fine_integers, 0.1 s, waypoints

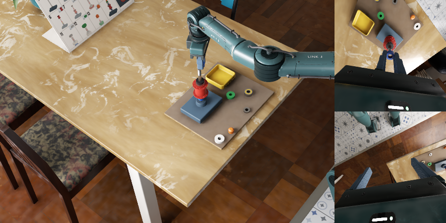R 286 39 364, 0 0 -100, 0 100 0, 110. L 561 471 255, 0 1 -100, -61 79 1, 19. Camera -449 1240 1573, 54 -32 -78, -60 -79 -9
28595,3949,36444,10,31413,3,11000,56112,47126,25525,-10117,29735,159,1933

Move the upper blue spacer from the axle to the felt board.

28571,3969,36352,11,31417,1,11000,52221,43726,24546,-10287,29825,240,0
